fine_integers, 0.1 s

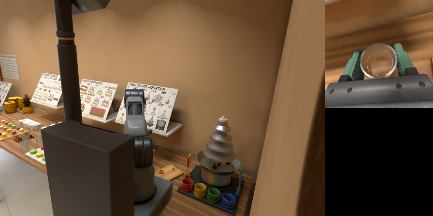R 569 212 109, 91 -16 -38, -17 -99 0, 57. Base. Camera -481 -359 727, 86 42 -28, 44 -90 4
56929,21247,10947,25231,-2132,16873,5672,0,0,0

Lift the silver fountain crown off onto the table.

57852,26856,9205,25563,-1356,17210,4688,11,0,5
